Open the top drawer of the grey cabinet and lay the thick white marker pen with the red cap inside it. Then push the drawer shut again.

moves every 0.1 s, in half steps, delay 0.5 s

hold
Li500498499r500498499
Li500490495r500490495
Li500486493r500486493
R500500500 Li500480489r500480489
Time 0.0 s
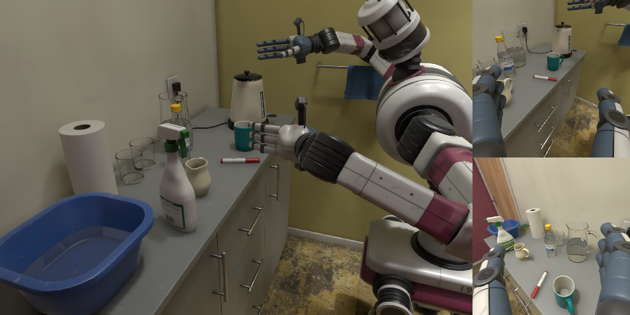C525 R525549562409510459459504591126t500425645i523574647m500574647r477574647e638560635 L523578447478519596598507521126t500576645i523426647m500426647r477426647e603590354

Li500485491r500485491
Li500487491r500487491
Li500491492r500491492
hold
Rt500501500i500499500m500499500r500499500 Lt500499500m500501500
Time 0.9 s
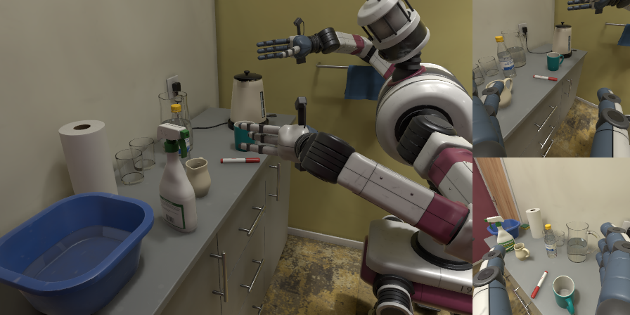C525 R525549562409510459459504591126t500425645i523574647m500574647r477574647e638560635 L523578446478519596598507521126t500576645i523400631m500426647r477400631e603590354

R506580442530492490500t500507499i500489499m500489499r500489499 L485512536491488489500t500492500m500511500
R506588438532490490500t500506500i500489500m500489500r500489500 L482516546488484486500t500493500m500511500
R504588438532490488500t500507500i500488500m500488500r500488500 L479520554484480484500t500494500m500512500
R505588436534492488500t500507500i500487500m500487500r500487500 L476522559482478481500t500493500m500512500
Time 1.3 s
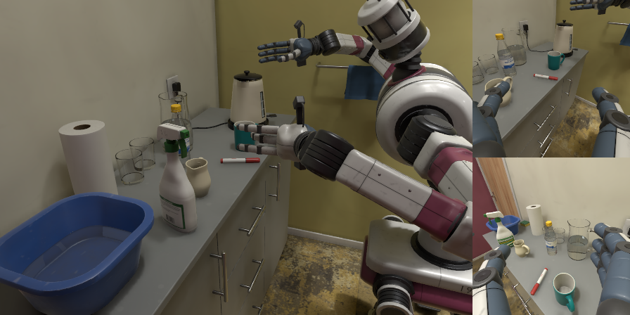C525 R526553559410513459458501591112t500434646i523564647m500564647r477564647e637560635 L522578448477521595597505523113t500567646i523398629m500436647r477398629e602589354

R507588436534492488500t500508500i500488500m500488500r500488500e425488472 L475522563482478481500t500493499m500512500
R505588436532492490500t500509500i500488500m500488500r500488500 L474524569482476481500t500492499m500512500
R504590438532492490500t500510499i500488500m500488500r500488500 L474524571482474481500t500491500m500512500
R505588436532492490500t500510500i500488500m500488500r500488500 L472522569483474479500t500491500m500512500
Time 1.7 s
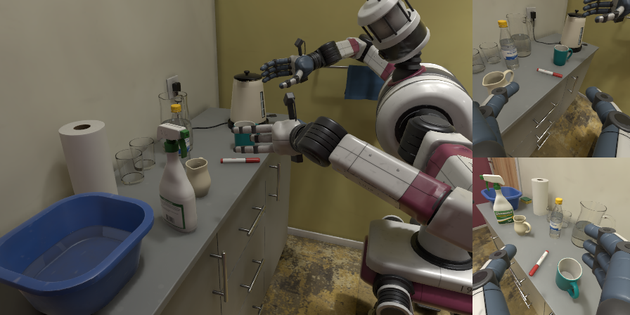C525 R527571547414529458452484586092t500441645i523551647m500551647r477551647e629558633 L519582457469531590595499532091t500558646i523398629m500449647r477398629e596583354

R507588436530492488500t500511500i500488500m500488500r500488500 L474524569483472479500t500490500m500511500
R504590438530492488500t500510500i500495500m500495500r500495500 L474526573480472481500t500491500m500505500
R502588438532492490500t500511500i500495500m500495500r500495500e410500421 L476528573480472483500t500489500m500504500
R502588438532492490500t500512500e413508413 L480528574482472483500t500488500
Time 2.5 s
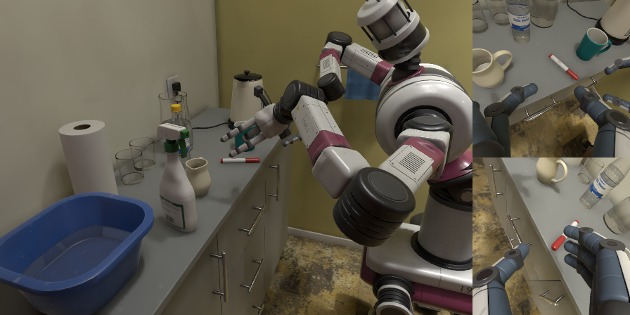C525 R529610520425559469438455565047t500461645i523526647m500526647r477526647e594552614 L508593486456564563575488565049t500541645i523398629m500473647r477398629e551580372

R489588446532492490500t500509498i500497499m500497499r500497499 L487526569482474483500t500491499i500503503m500508498r500503503
R482588453530492490500t500502500i500503500m500503500r500503500e462536406 L487526567482474483500t500498501i500500499m500492502r500500499
R478572467521494493500 L487526565482474483500i500499499r500499499e479492612
R478550483510496497500t500499501 L488528561482476483500m500492502e486498605
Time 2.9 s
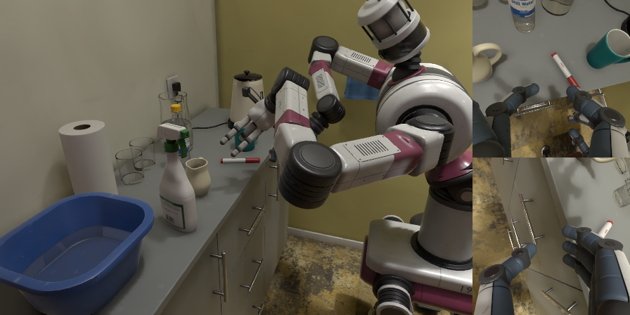C525 R529629507432571480431447549035t500470645i523523647m500523647r477523647e576554593 L503600502454577544558488581036t500531645i523397628m500477646r477397628e530578396

R485528494 L490530545487480488500i500496497r500496497
R492512497 L492530529493488493500i500497497r500497497
R498500500500500500500 L498522514497494495500i500499498r500499498
hold
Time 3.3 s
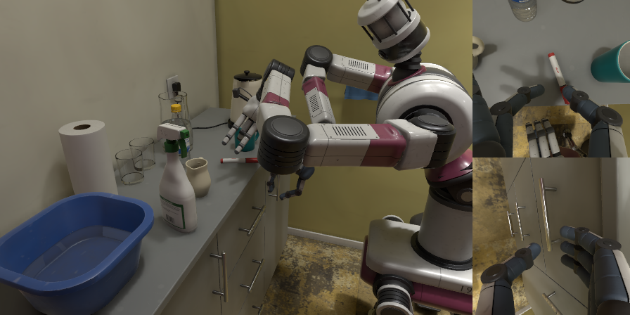C525 R527648496438578494424443531027t500476644i523521646m500521646r477521646e565560569 L500605516458588523539494592026t500525644i523400631m500481645r477400631e520574422

hold
Li500499500r500499500
L500500500i500501501r500501501
R492510499 L498510500i500500501r500500501
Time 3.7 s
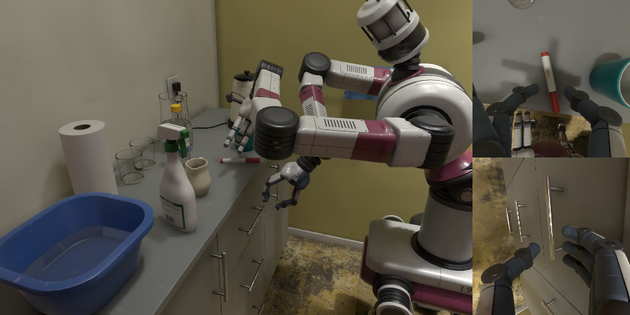C525 R524654494439579495424442529030t500475645i523523646m500523646r477523646e563565564 L498612524464593510527500596033t500526645i523398629m500476647r477398629e518574440

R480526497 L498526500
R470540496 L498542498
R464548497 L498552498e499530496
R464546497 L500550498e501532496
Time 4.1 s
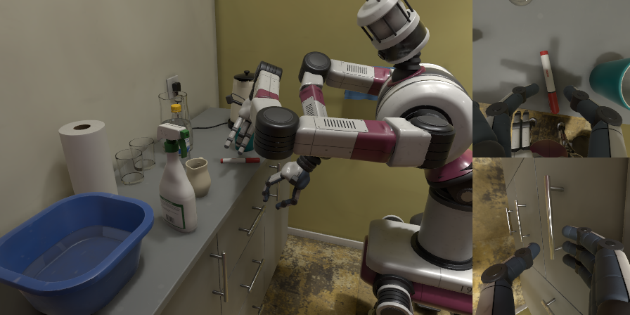C525 R524654495439579495424442529030t500475645i523523646m500523646r477523646e563565564 L498613524464593510527500596033t500526645i523397628m500476647r477397628e518574441

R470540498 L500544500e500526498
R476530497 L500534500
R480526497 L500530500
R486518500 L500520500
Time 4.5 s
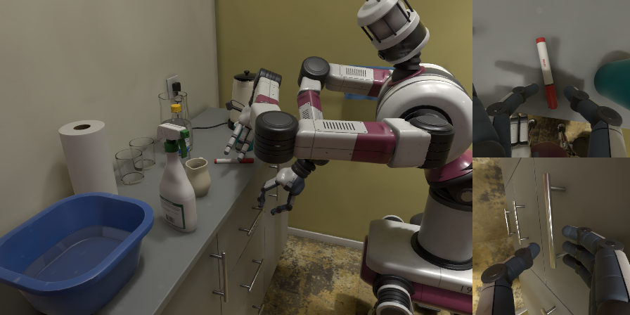C525 R520659494439579496423443529030t500475645i523523646m500523646r477523646e562568563 L498618524464593510527500596033t500526645i523397629m500476647r477397629e518577440

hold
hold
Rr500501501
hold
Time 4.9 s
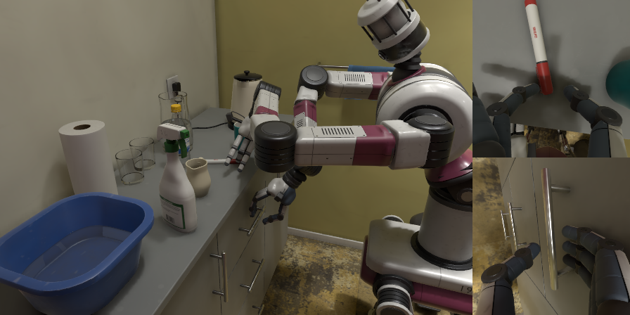C525 R513667494439579496423442529030t500475645i523523646m500523646r477523646e561575560 L498627524464593510527500596033t500526645i523397629m500476647r477397629e518582439

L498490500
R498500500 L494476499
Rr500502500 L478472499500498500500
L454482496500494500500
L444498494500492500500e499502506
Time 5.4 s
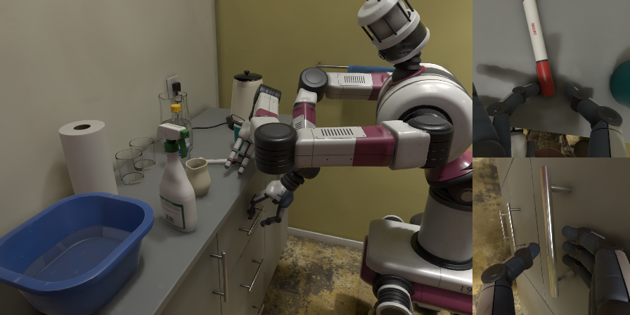C525 R512669494439579496424442529030t500475645i523523646m500523646r477522646e561577559 L498630524464593510527500596033t500526645i523397629m500476647r477397629e518583439

Rr500503501 L448512495500494500500e501512506
Rr500503501 L466522497500496502500
L486524498500498502500
Rr500504501 L498522500
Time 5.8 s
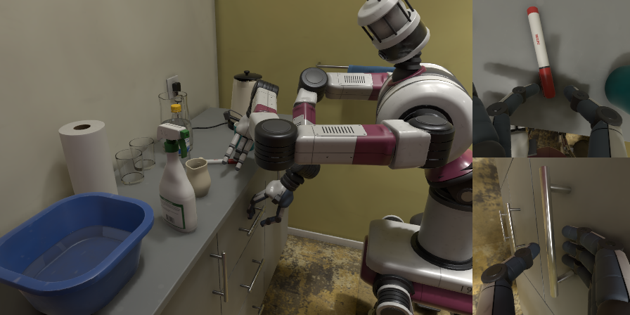C525 R512669494439579496424442529030t500475645i523523646m500523646r477521646e561577559 L495625524464593510526500597033t500526645i523397629m500476647r477397629e518581439

hold
L500502500
hold
Rr500504500
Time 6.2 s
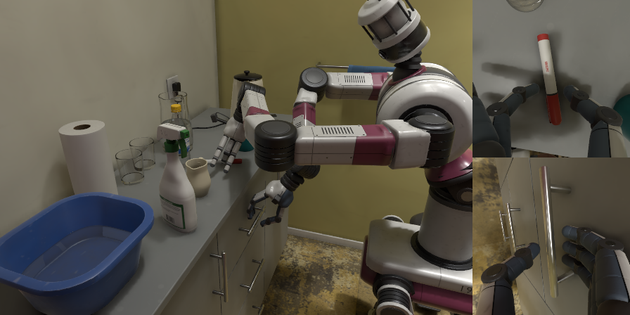C525 R512669494439579496424442529030t500475645i523523646m500523646r477522647e561577559 L486627523464593508522500598033t500526645i523397629m500476647r477397629e518582440

Re500520514
Re502548533
Re504568541
Re509574538
Re514576532
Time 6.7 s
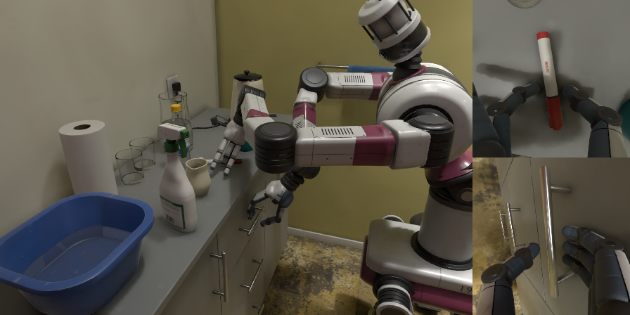C525 R512669493439579496424442529030t500475645i523523646m500523646r477522647e561577559 L485630523463593508521500598033t500526645i523397629m500476647r477397629e518583440

R498502502t500505500i500496500m500496500r500497500e515562524 Lt500495500m500505500
R496504501r500496500e509536511
R494506501t500505500r500496500 Lm500505500
R496508499t500505500i500496500m500496500r500496500 Lt500495500m500505500
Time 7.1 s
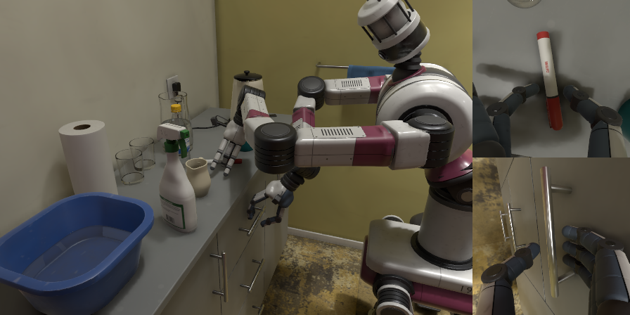C525 R512669493439579496423443529030t500475645i523523646m500523646r477523646e562586564 L485630523463593508521500598033t500526645i523397629m500476647r477397629e518583440

R496506499t500505500i500496500m500496500r500496500 Lt500495500m500505500
Rt500505500i500496500m500496500 Lt500495500m500505500
Rt500505500i500496500m500496500r500496500 Lt500495500m500505500
Rt500505500i500496500m500496500r500496500 Lt500495500m500505500
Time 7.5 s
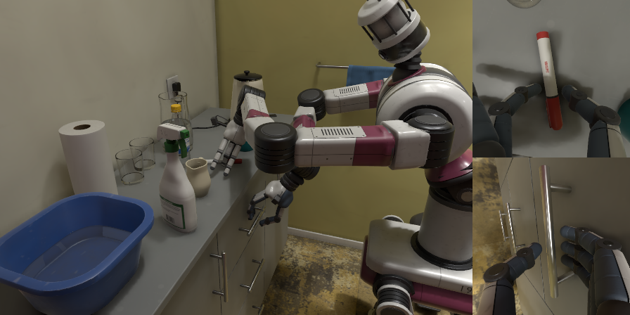C525 R511670494439579496424442529024t500478645i523520646m500520646r477519646e564598569 L485630523463593508521500598026t500524645i523397629m500479647r477397629e518583440

Rt500505500i500496500m500496500 Lt500494500m500505500
Rt500505500i500496500m500496500r500496500 Lt500496499m500506498
Rt500505500i500496500m500496500r500496500 Lt500488495i500503502m500518491r500503502
Rt500505500i500496500m500496500r500496500 Lt500481490i500506505m500529483r500506505
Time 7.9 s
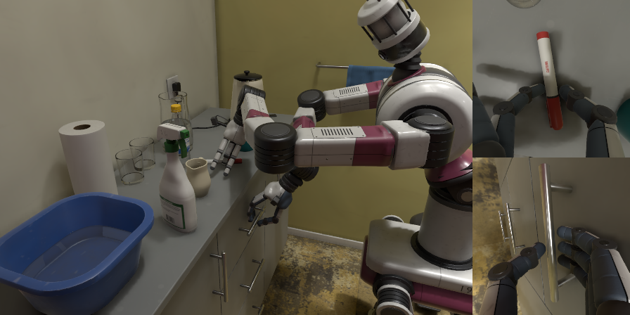C525 R511671494439579495424442529015t500484645i523516646m500516646r477515646e564599569 L485630523463593508521500598017t500520645i523397629m500485647r477397629e518583440

R505500497t500505500i500495500m500496500r500496500 L500498498t500478489i500506505m500531482r500506505
R517500492500500498500t500499500i500501500m500496500r500496500 L500486498i500506505r500506505
R534500487498500498500t500499499m500496500r500496500 L500470500t500481491i500506505m500528484r500506505
R553500479497500495500t500504498i500494498m500498499r500499500 L502456500t500487495i500507505m500520491r500507505
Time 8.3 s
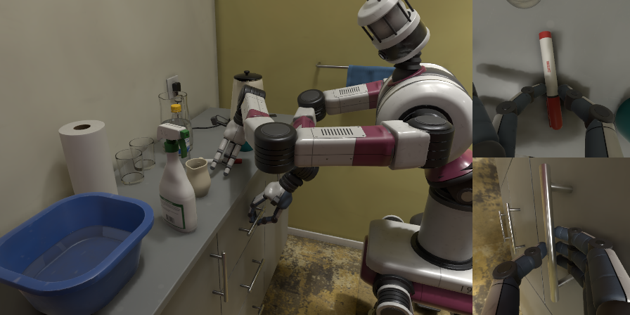C525 R511671494439579495424442529006t500488645i523512646m500512646r477512646e564599569 L485630523463593508521500598014t500518646i523397629m500486648r477397629e518583440

R577500470497498494500t500512495i500485495m500490496r500495497 L506448499t500491497i500507505m500514494r500507505
R598498459497498494500t500519491i500477492m500481492r500485493e500514484 L513442496e502478500
R609498454497498494500t500519490i500473491m500478491r500482492e501520478 L517446494i500505503m500515494r500505503
R596498461499500494500t500517490i500481493m500485494r500490496e500518474 L513462496i500503502r500503502
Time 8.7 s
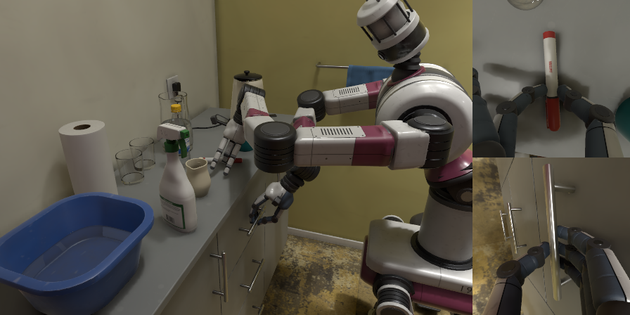C525 R512671493439579496423443529001t500492645i523515649m500510648r477507646e564599569 L485628523463593508521500598010t500516644i523405635m500488646r477405635e518583440

R587496466499500494500t500518489i500487495m500489495r500498500e500514472 L506478497
R590494464497498494500t500518489m500489495r500500501e500516468 L504486499
R594494462497498494500e503520466
R592496462497498494500t500518489r500498499e509534465
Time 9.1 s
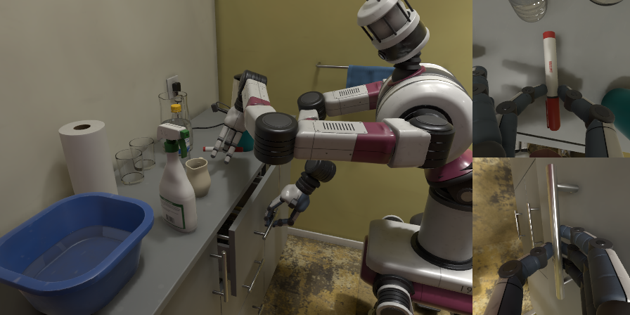C525 R528671487442581494421447531000t500497643i523514648m500510647r477505645e564600568 L487617522463593508521500598011t500517645i523411640m500488646r477411640e518577440

R587494466497498494500e509536463 L500502500t500490496i500499499r500499499
R581494469499498494500i500486495e509532463
R566494473499498494500i500486494e514540470
R549494479r500499500e521548481 Li500502501r500502501
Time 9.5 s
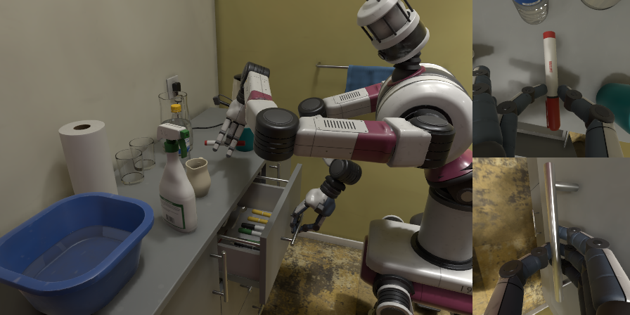C525 R546672480446584493419450531000t500498643i523512648m500508646r477503645e564604562 L488612522463593508521500598011t500517645i523414642m500488646r477414642e518575440

R530494486498500498500m500486494e520542489
R515494492t500518489 Li500504502r500504502
hold
hold
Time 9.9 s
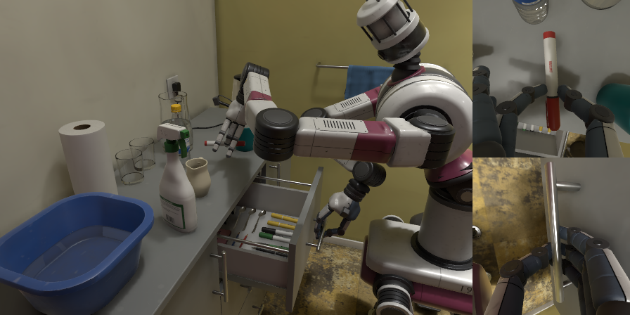C525 R563672474450586492417454532000t500499642i523512648m500510647r477502645e566611554 L488613522463593508521500598011t500517645i523414641m500488646r477414641e518575440

Rt500518488 L510502483500506500500i500503501r500503501
L522506461500514502500
L535508436499524504500i500503501r500503501
L545512419497530504500i500503501r500503501
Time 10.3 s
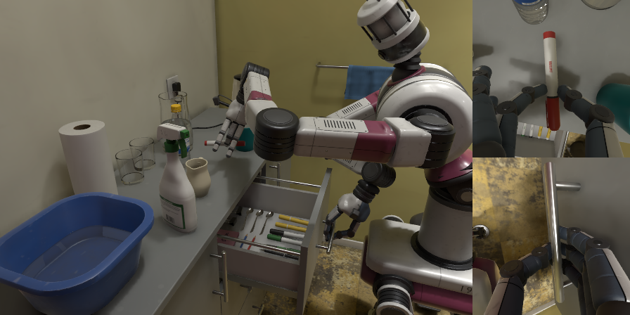C525 R568672472451587491416456533000t500499642i523512648m500510647r477503645e570619552 L488613522463593508521500598011t500517645i523415642m500488646r477415642e518575440

L551514408498534502500t500489496m500517493e521518390
Rr500499500 L551516404498536502500t500487495m500520491e530522383
L552520402498536502500t500484494m500523489e542518383
L550520404498538500500t500482492m500526486e554514382
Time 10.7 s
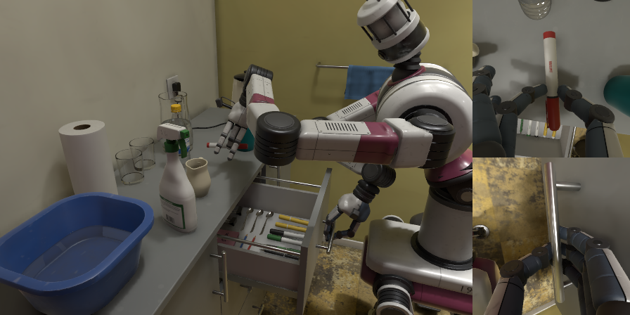C525 R568672472451587491416456533000t500499642i523512648m500511648r477503645e570619552 L491614516463592511528500596011t500517645i523420644m500488646r477420644e519575435

Rt500518488 L549524406498538500500t500480491m500528484e564514386
L547530410498538498500t500479490m500531482
Ri500486495 L542536417498538498500
L537538422498538500500
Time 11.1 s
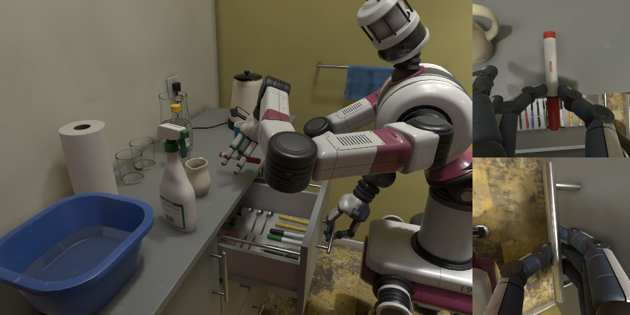C525 R568672472451587491416456533000t500499642i523512648m500511648r477503645e570620552 L502617497464591519551503586011t500517645i523422645m500488646r477422645e523578411

L534548432498538500500
L528556441498538500500
Rt500519488 L524564457497538504500
L516572472497536506500
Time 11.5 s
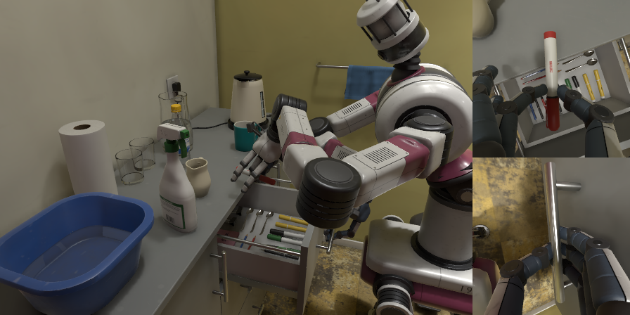C525 R568672472451587491416456533000t500499642i523512648m500511648r477503646e570620552 L512623478470591527573504568010t500516645i523422645m500488646r477422645e536582386

Rt500519487 L508576487497536508500
L500578500499536510500
L492576511498536512500
L487572518498536514500
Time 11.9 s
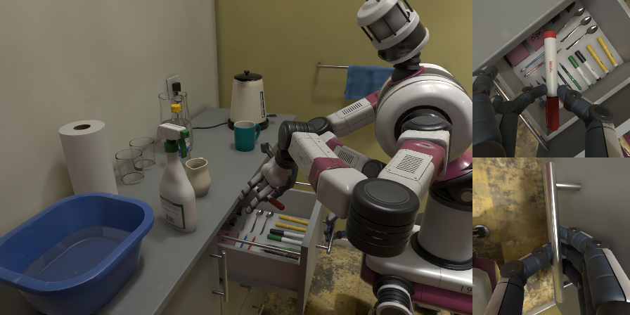C525 R568672472451587491416456533000t500499642i523512648m500511648r477503646e570620552 L518632465477592533588505548010t500516645i523422645m500488646r477422645e554583370

Rr500499500 L480566526498536514500
L474560527500534512500
L472556530500534512500e468532530
Rm500485494 L469552532498534512500
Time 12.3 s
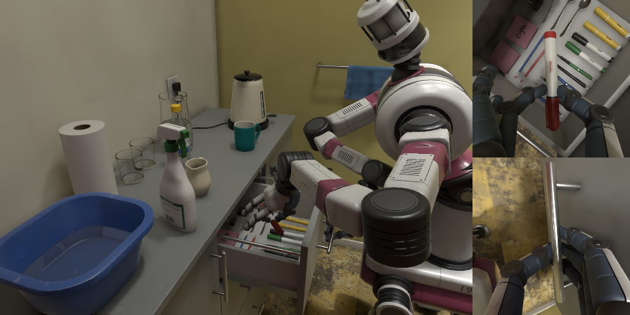C525 R568672472451587491416456533000t500500642i523512648m500511648r477503646e570620552 L520650462482591538598511519010t500516645i523422645m500488646r477422645e559585366

L472548528499530510500
Rt500519487 L474542525499524510500
L481538520499518508500
L486534514499514506500
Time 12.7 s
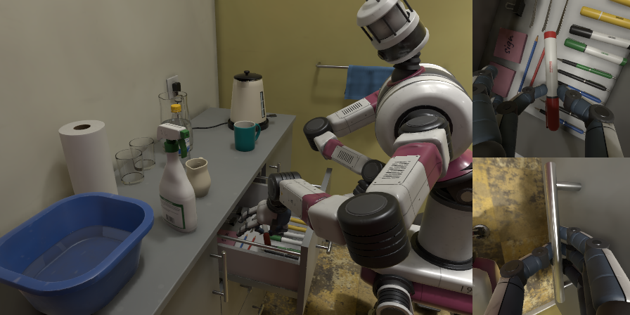C525 R568672472451587491416456533000t500500642i523512648m500511648r477503646e570620552 L515665468484590542598521492010t500516645i523422645m500488646r477422645e553590371

Rr500499500 L491528507501510504500t500484493i500501501m500524488r500501501
L495524503t500491497i500502501m500515494r500502501
Rt500520486 L500514502500502500500i500501501r500501501
hold
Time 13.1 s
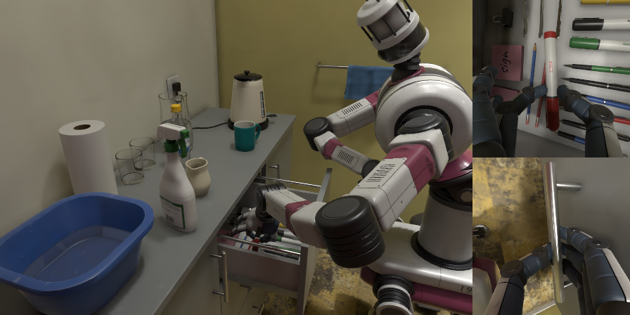C525 R568672472451587491416456533000t500500642i523512648m500511648r477503646e570620552 L509675474487589544592527472010t500516645i523422645m500488646r477422645e546596378

Lt500490496
hold
L500500500
Rr500500499 L500502500500502500500
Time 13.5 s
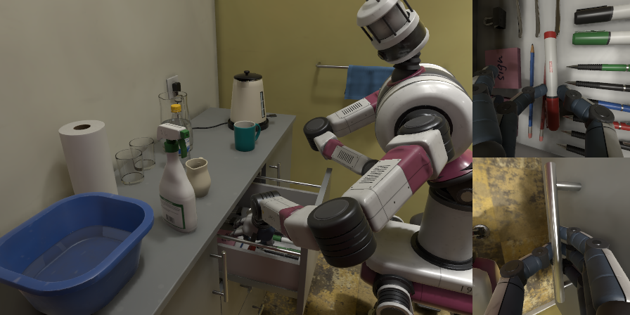C525 R568672472451587491416456533000t500500642i523512648m500511648r477503646e570620552 L508681475488589545589529466010t500516645i523423645m500488646r477423645e543599381

L500504500500506500500
L498504498500508500500
L498504498500510500500
Rr500500501 L498506498500510500500
L498510498500510500500
Rt500519487r500491496 L500512498
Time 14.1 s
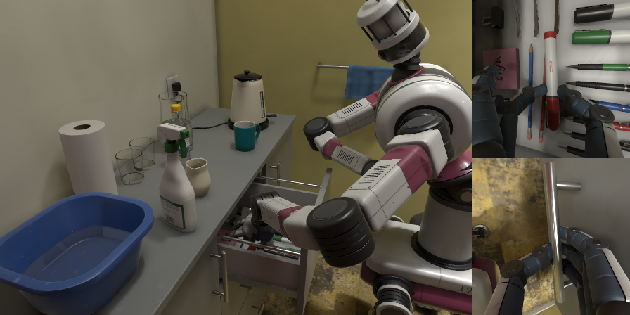C525 R568672472451587491416456533000t500500642i523512648m500511648r477503646e570620552 L508682476489589545589529465011t500517645i523423646m500488647r477423646e543599382

Rr500491495 L500514498
Rr500493496 L500510500
Rt500520486r500496498 L502504500
Rr500497498 Lt500489495i500499499m500519491r500499499
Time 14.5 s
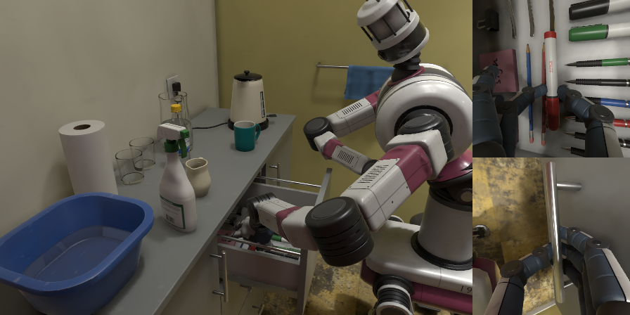C525 R568672472451587491416456533000t500500642i523512648m500511648r477504646e570620552 L507683475492589545587529459011t500517645i523423646m500488647r477423646e542599382

Lt500487495m500522489
Lt500489496m500519491
L500502500t500497499i500500501m500506498r500500501
Lt500501500m500499500
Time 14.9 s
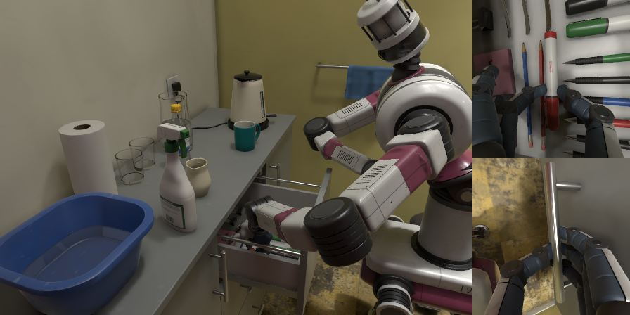C525 R568672472451587491416456533000t500500642i523512648m500511648r477501644e570620552 L507685475493589546586529457011t500516645i523423646m500488647r477423646e542600383

Lt500503500i500501501m500498500r500501501
Lt500504500m500498499
Lt500505500m500497499
Lt500506501
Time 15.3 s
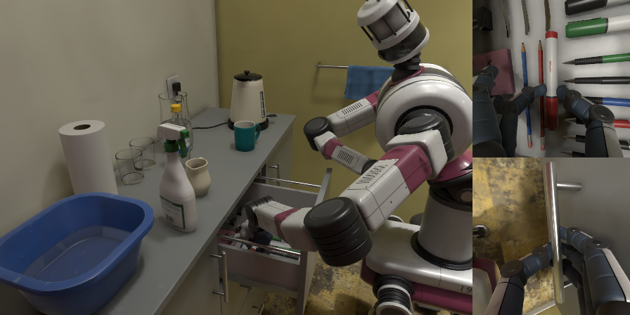C525 R568672472451587491416456533000t500500642i523512648m500511648r477501644e570620552 L507685475493589545586529457010t500516644i523423645m500487647r477423645e542600383

Lt500506501
Lt500507502
Rr500498499 Lt500507502
Lt500507502
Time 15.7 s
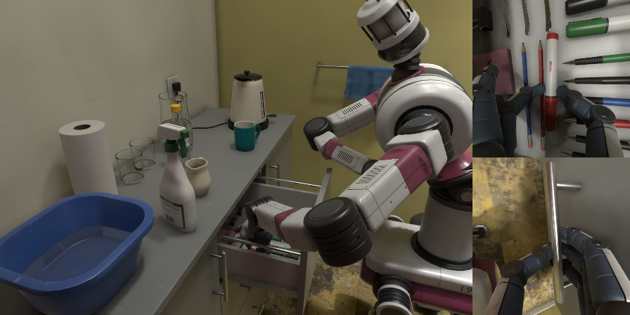C525 R568672472451587491416456533000t500500642i523512648m500511648r477501644e570620552 L507685475493589546586529457014t500516644i523423646m500484647r477423646e542600383

L502500498t500507502
Lt500508502
L502498500
L502496500t500507502
L504486499
L509472495
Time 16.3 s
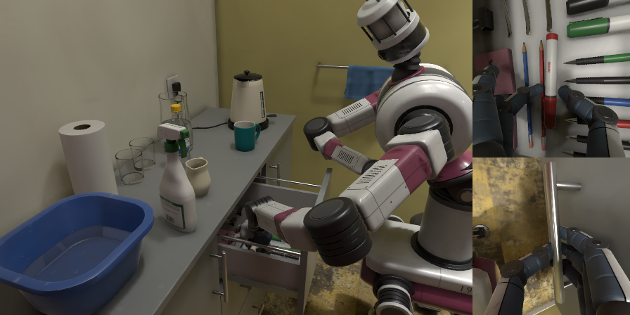C525 R568672472451587491416456533000t500500642i523512648m500511648r477501644e570620552 L507685475493589546586529457019t500519643i523423646m500482647r477423646e542600383

Rt500520485 L520448487499498496500t500498500i500490495m500498500r500490495
Ri500487495r500498500 L536430477497494490500t500495499i500483490r500483490e529472466
L549422468498492488500m500499500
Rt500520486 L558422461498492486500i500489492r500489492
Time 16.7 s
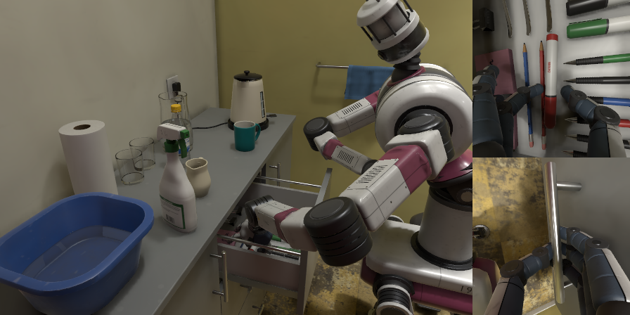C525 R568672472451587491416456533000t500500642i523512648m500511648r477501644e570620552 L507685475493589546586529457023t500522644i523423646m500482647r477423646e542600383

Rr500497499 L556420459498492486500t500498500i500489492r500489492
L550416460496492485500i500491493r500491493
L537410465496492485500i500493494r500493494
L524404471498492486500
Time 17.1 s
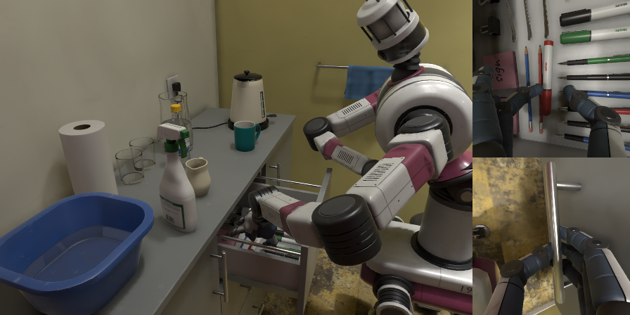C525 R568672472451587491416456533000t500500642i523512648m500511648r477501644e570619552 L511674472495589544587525459026t500525645i523415642m500481647r477415642e546595378

L511400475498492486500i500497497r500497497
R500492500 L503398476498492486500
R490492503 L499400480498492488500i500496496r500496496
R475492509502498502500 L496408483500494488500i500496496r500496496
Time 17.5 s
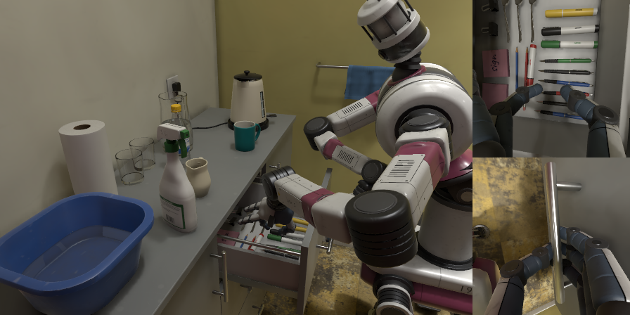C525 R568672472451587491416456533000t500500642i523512648m500511648r477502645e570619552 L522659465500590543591518463023t500522645i523402633m500480647r477402633e556587369

R453492518501500504500i500489495 L496428487499496490500
R434494523501500506500r500499499 L497452492499496494500
R419492529501500506500e492478541 L498476498
R411492534503500506500i500490496e492478543 L500492500
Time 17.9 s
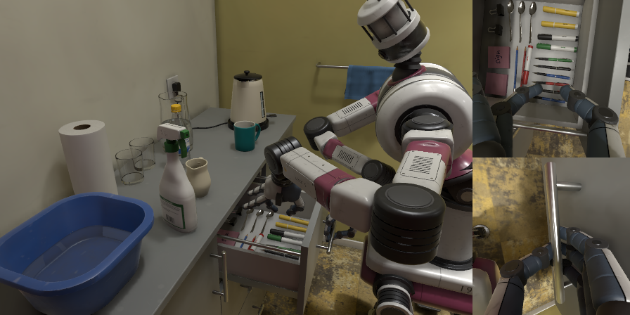C525 R568672472451587491416456533000t500500642i523512648m500511648r477501645e570619552 L526636458506591541595507470023t500521645i523400632m500480647r477400632e562582365

R404492535503500508500t500521485e492474541
R404492535503500508500e495472538
R404492535503500508500e495474536
R406492536503498508500r500500501e496474532
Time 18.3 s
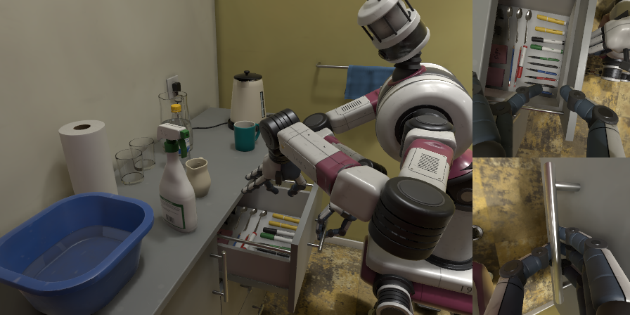C525 R560672475449586492417454532000t500499642i523510648m500510648r477500644e569616556 L526620455510591541597501474023t500521645i523400632m500480647r477400632e562579364

R408492536501498506500e496476528
R415490533501500506500e497480522
R430490527501500506500t500520486i500491497r500495496e498484514
R447490521501500506500r500495497e499488510
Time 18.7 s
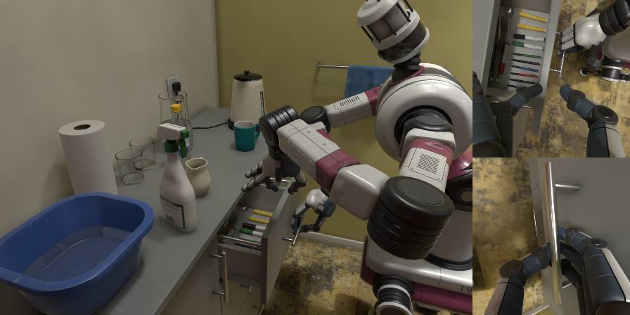C525 R542672482446584494419450531000t500499642i523510648m500510648r477500644e568612564 L526619455511591541597500474023t500521645i523400632m500480647r477400632e562579365

R466490513
R479490509r500498499
R483490508500498502500
R487490506502498502500
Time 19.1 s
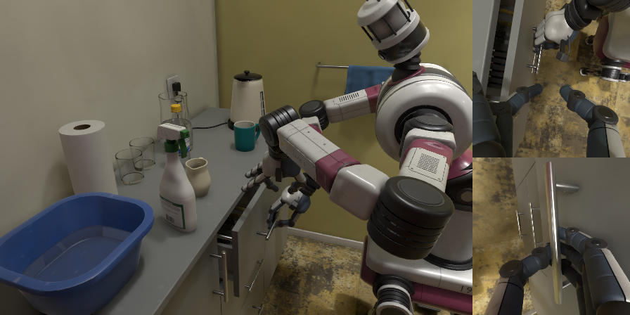C525 R523672489442582495421446530000t500499642i523510648m500510648r477501645e567608569 L526619455511591541597500474023t500521645i523400632m500480647r477400632e562580365

R496490501t500515491i500484492r500495497
R496490501
R492490503500500502500t500516491r500496498
R491492505i500488495r500499500
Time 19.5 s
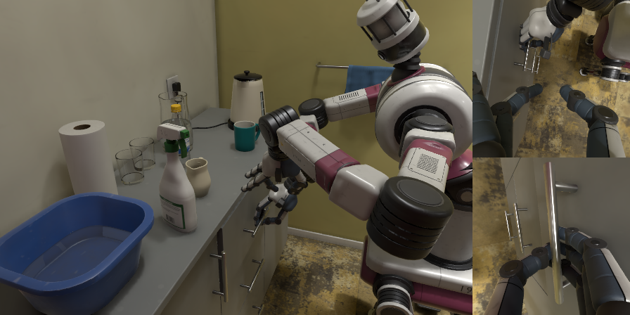C525 R514672492440580495423444530000t500499642i523510648m500510648r477499644e567607570 L526619455511591541597500474023t500521645i523400632m500480647r477400632e562579365

R493492505i500491497r500501501
R495492503t500518489i500493497r500499499
Rt500519489i500494497
hold
